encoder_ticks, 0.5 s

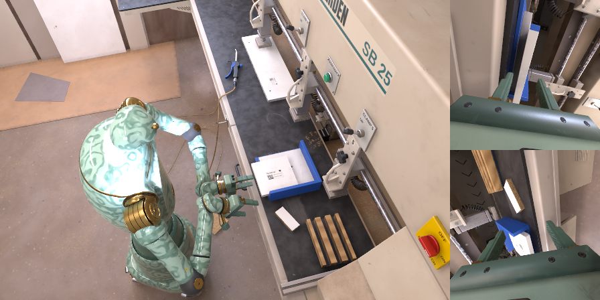R joints 29 42 -52 137 29 -104 6, 453 -181 986, 82 0 -58, -58 0 -82, 84. L joints 54 6 -102 90 -2 -114 51, 500 -28 945, 100 1 -3, 3 0 100, 48. Torso joints 370. Base. Camera 255 -829 2379, 10 57 -82, 97 -22 -4
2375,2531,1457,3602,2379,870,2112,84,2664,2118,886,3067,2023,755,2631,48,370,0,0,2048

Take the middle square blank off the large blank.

2375,2531,1457,3602,2379,871,2112,84,2716,2090,859,2948,2019,847,2653,29,370,0,0,2048
